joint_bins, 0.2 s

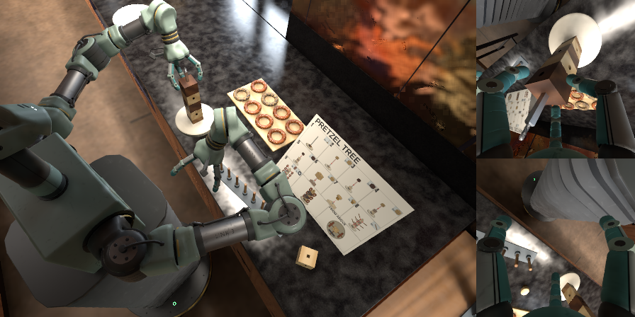R joints 86 36 -72 118 -101 118 135, 333 -101 1121, -39 20 -90, 1 98 22, 142, tips 0 -82 147, 71 41 147, -71 41 147. L joints 90 39 -70 71 -118 124 69, 570 221 1141, -9 -38 -92, 23 89 -39, 75, tips 0 28 146, 47 -27 146, -47 -27 147. Torso joints 446. Base. Camera 130 -457 1888, 37 33 -87, 68 -74 1

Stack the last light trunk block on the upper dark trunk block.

130 139 120 127 125 130 97 224 128 136 128 121 124 128 135 124 128 133 128 125 124 128 132 124 135 128 128 128 128 128 128 128 128 128 128 128 128 128
